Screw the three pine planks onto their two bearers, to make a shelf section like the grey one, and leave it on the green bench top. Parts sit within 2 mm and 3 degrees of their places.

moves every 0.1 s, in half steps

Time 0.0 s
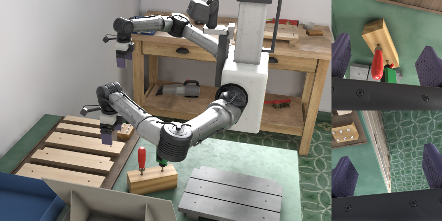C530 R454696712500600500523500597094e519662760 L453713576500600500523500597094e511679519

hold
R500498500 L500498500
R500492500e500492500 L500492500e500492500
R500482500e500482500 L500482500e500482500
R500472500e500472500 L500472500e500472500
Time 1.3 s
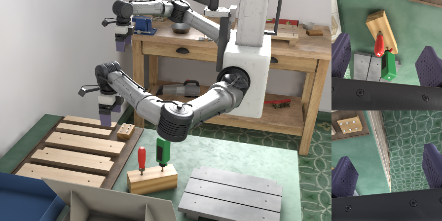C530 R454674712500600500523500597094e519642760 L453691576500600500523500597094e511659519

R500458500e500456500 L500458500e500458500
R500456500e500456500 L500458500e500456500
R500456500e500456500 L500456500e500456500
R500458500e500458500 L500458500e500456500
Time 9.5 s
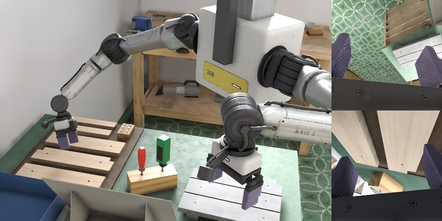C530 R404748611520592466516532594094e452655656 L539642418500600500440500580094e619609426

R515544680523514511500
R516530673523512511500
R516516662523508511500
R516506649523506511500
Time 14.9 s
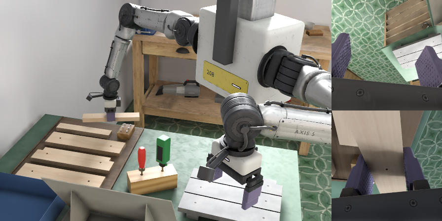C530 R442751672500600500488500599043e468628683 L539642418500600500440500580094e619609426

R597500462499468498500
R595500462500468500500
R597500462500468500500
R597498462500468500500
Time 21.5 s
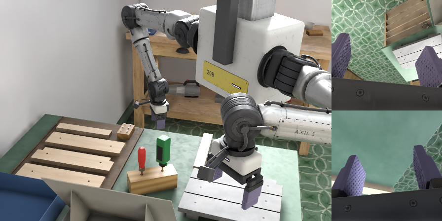C530 R494744652501600500473500596070e470629685 L539642418500600500440500580094e619609426

R435496526500536500500
R435496526500536500500
R437494525500536500500
R436494523501536502500
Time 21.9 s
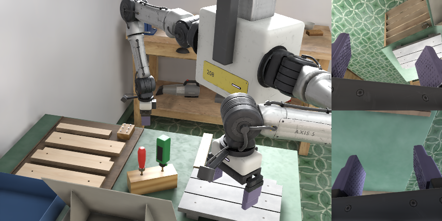C530 R480743657501600500500500600070e469621685 L539642418500600500440500580094e619609426

R437494525501534502500
R440496523500532500500
R454496519500526500500
R470498512500516500500
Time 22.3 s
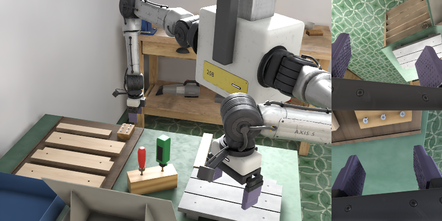C530 R469742662500600500521500598070e468618685 L539642418500600500440500580094e619609426

R485498507500508500500
R493500503500504500500
hold
hold
R500500500
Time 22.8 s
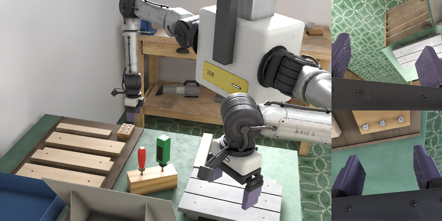C530 R467742662501600500524500597070e468617684 L539642418500600500440500580094e619609426

hold
hold
R478500501
R453502502
R426506506
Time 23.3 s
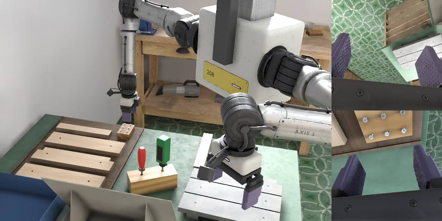C530 R463742662501600500524500597070e468617684 L539642418500600500440500580094e619609426

R410508506
R402508508
R400506507
R397506506
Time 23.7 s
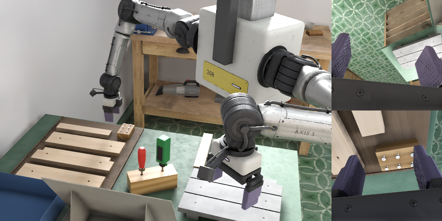C530 R439744664501600500524500597070e467622683 L539642418500600500440500580094e619609426

R399508505
R400508507
R400508507
R401510506
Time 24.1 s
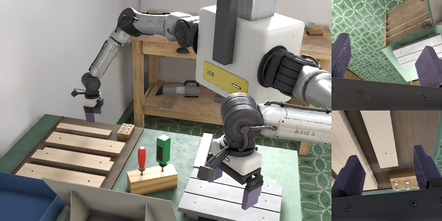C530 R417746666501600500524500597070e467635682 L539642418500600500440500580094e619609426

R412514506e486566469
R443522505
R470528503
R493524503
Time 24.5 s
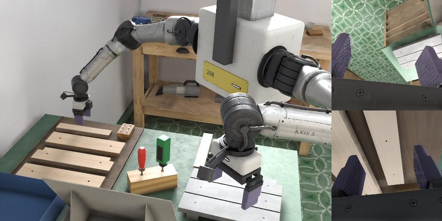C530 R407750667501600500524500597070e465647676 L539642418500600500440500580094e619609426

R498512501
hold
R498500501501500502500
hold
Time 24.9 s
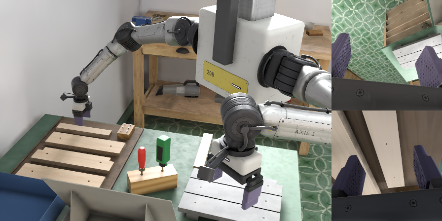C530 R406751667500600500524500597070e464649675 L539642418500600500440500580094e619609426

hold
hold
R500518500
R500536500
R501542497
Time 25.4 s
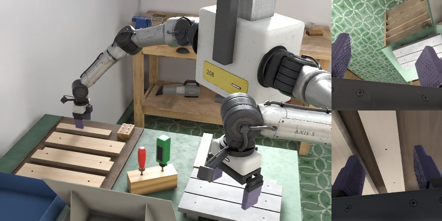C530 R406755667500600500524500597070e465652673 L539642418500600500440500580094e619609426

R499538498
R500532500500498500500
R500530500
R500528500
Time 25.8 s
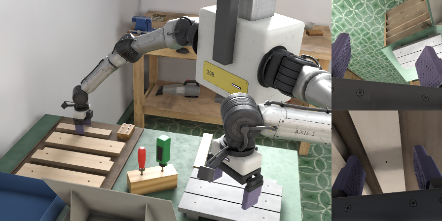C530 R406763667500600500523500597070e465659669 L539642418500600500440500580094e619609426

R502526499
hold
R500504500
R498500501
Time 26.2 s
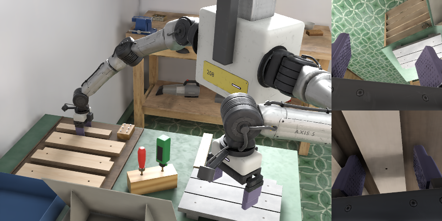C530 R406766667500600500523500597070e465663667 L539642418500600500440500580094e619609426

hold
R500500500500500500460
R500500500500500500460
R500500500500500500460
hold
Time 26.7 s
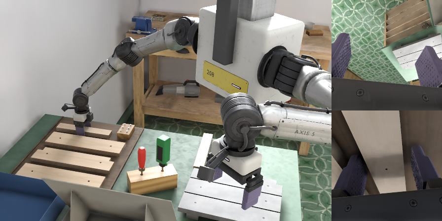C530 R406766667500600500523500597061e465663667 L539642418500600500440500580094e619609426

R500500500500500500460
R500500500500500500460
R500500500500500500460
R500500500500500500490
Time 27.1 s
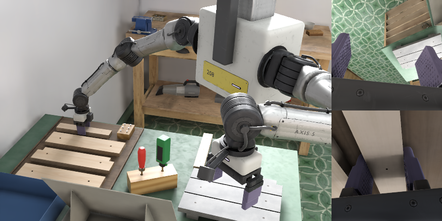C530 R406766667500600500523500597043e465663667 L539642418500600500440500580094e619609426

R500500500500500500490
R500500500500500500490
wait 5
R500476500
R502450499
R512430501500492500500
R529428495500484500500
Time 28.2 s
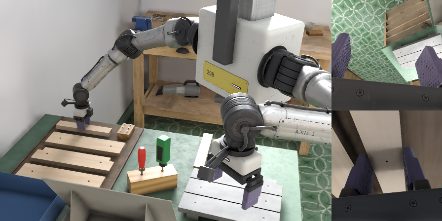C530 R407757666500600500521500598044e465653673 L539642418500600500440500580094e619609426

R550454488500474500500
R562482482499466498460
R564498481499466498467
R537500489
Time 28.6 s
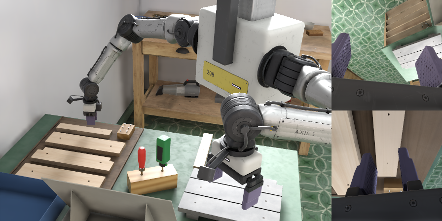C530 R419751663500600500499500600030e467640680 L539642418500600500440500580094e619609426

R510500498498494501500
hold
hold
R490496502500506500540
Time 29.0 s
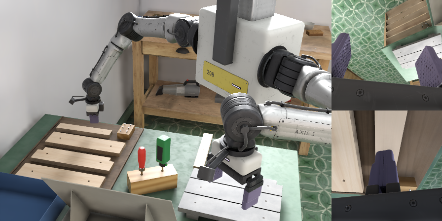C530 R421751663499600500496500600000e467639680 L539642418500600500440500580094e619609426

R477492506500512500540
R462488509500520500540
R456486509499524498540
R452488511499526498540
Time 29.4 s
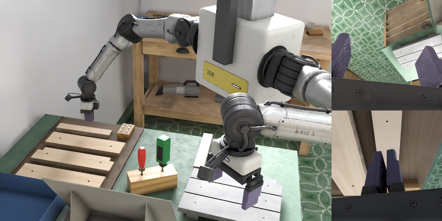C530 R413749665500600500510500600010e466641679 L539642418500600500440500580094e619609426

R455496512500524500540
R470510507500516500540
R487520501500506500540 L500500500
R496518502502502499533
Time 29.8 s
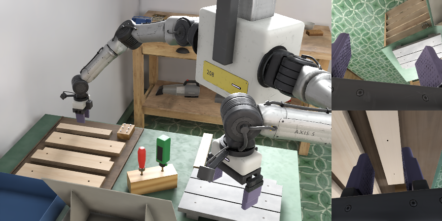C530 R407750666500600499522501598046e465647676 L539642418500600500440500580094e619609426

R499508503
R498502501501500502500
R500502500
hold
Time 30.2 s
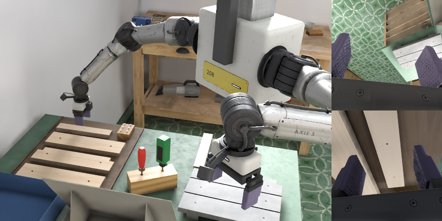C530 R407751666500600500522500598070e465649676 L539642418500600500440500580094e619609426

hold
hold
R500518500
R500534500
R502542499
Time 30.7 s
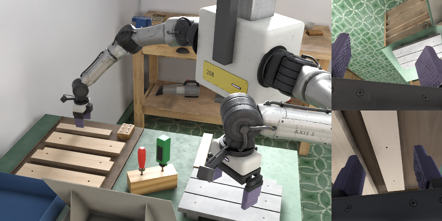C530 R407755666500600500522500598070e465652674 L539642418500600500440500580094e619609426

R500538500
R500534500
R500532500
R501528502
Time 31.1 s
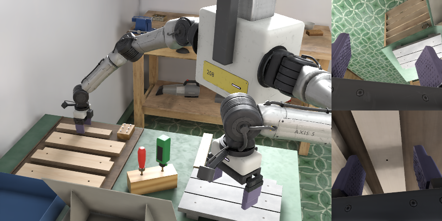C530 R407763666500600500522500598070e465660670 L539642418500600500440500580094e619609426

R500524500
R500514500
hold
hold
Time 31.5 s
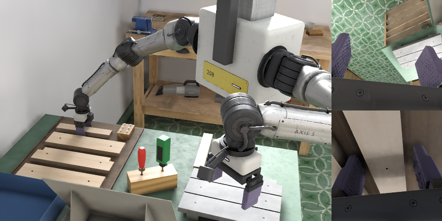C530 R407766667500600500522500598070e466663668 L539642418500600500440500580094e619609426

R500500500
R500502500500500500460
R500502500500500500460
R500500500500500500460
R500498500500500500460
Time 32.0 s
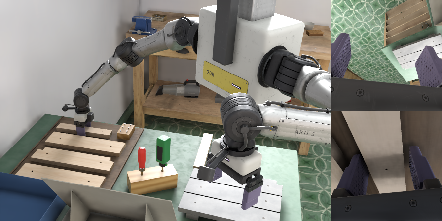C530 R407766666500600500522500598055e466663667 L539642418500600500440500580094e619609426

R500500500500500500460
R500500500500500500460
R500500500500500500490
R500500500500500500490
R500500500500500500490
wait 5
R500476500
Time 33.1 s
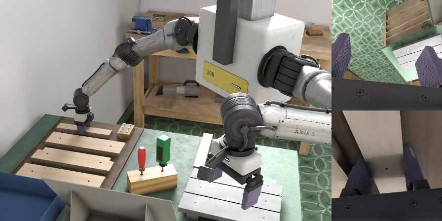C530 R407766667500600500522500598043e466663668 L539642418500600500440500580094e619609426

R502452499
R511432499500494500500
R528428494499484498500
R548450489499474498500
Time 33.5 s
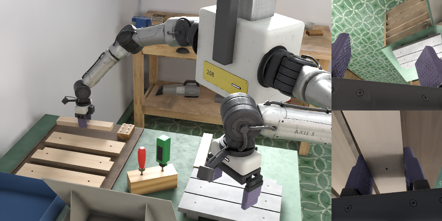C530 R409755666499600500519500598043e466649676 L539642418500600500440500580094e619609426

R561478485499468498500
R569496481499464498500
R569500481500462500500
R565500483500464500500
